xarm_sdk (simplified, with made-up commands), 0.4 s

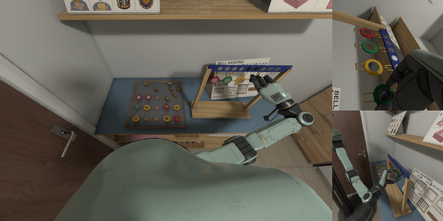R 381 -641 1130, 96 -28 -9, 28 76 58, 28, tips 20 23 149, 19 87 150, 8 54 76, -14 51 67. Base. Camera 96 -23 1549, 51 -18 -84, -33 -94 0
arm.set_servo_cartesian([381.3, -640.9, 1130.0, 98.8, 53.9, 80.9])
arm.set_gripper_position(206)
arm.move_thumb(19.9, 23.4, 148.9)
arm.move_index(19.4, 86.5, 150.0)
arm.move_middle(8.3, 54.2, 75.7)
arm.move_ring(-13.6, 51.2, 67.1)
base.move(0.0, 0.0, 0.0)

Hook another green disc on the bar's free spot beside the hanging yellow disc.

arm.set_servo_cartesian([381.6, -641.6, 1120.1, 98.8, 54.0, 80.9])
arm.set_gripper_position(95)
arm.move_thumb(20.8, 35.3, 147.3)
arm.move_index(20.5, 74.7, 148.0)
arm.move_middle(8.4, 53.7, 76.0)
arm.move_ring(-13.6, 51.0, 67.6)
